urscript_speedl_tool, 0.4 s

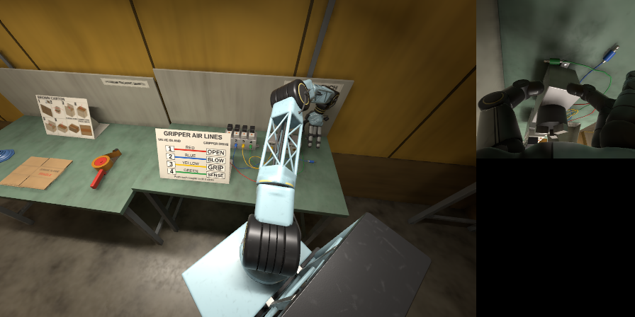R 437 781 889, -24 97 -9, 17 -5 -98, 38, tips 0 -32 158, 30 125 157, 0 29 160, -30 125 157. Base. Camera 1710, 0 75 66, 100 0 0

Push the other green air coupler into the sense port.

speedl(in_tool([0.023, 0.003, 0.149, -0.02, -0.01, 0.01]), a=5)
rq_move(192)
set_thumb([0.000, 0.000, 0.000])
set_index([0.000, 0.000, 0.000])
set_middle([0.000, 0.000, 0.000])
set_ring([0.000, 0.000, 0.000])
set_base([0.000, 0.000, 0.000])
